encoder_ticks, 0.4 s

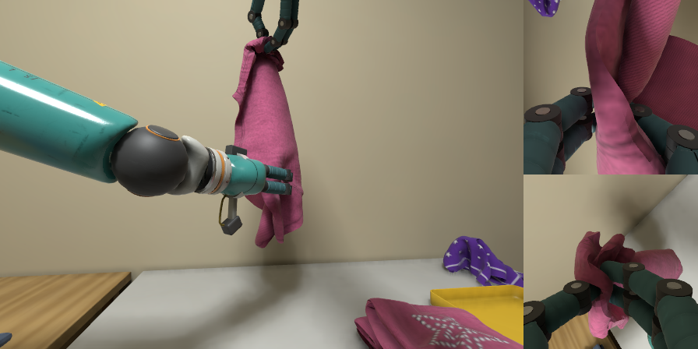R joints 114 14 -1 49 13 -113 154, 625 -72 567, 64 0 -77, -52 -74 -43, 0, tips 0 -12 143, 12 -1 145, -12 0 146. L joints 99 45 -95 100 -18 -31 30, 601 -84 294, 69 -71 -13, 71 70 0, 0, tips 0 10 146, 12 -5 147, -12 -5 147. Torso joints 482. Base. Head -6 0. Camera 198 -9 311, 99 -10 0, -10 -99 0
3350,2209,2034,2606,2192,759,3799,0,0,-12,143,12,-1,145,-12,0,146,3171,2558,965,3191,1842,1696,2384,0,0,10,146,12,-5,147,-12,-5,147,482,0,0,2048,1982,2048

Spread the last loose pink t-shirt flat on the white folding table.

3350,2209,2034,2607,2192,759,3800,0,0,12,130,12,-19,133,-12,-21,133,3171,2558,964,3190,1842,1696,2384,16,0,22,145,12,-21,146,-12,-21,146,482,0,0,2048,1982,2048
